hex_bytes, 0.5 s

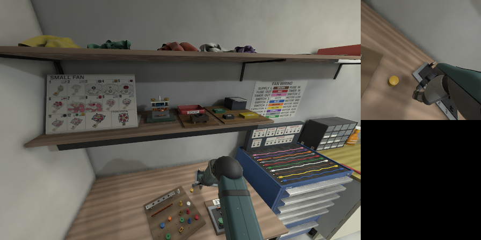R 153 829 654, 0 100 0, 0 0 100, 0, tips 15 35 125, 16 58 126, 6 44 70. Base. Camera 872, 0 39 92, 100 0 0

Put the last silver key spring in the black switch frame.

66CCDC5CB7D27FC88FFFF8008008008008008008018027DA800800800
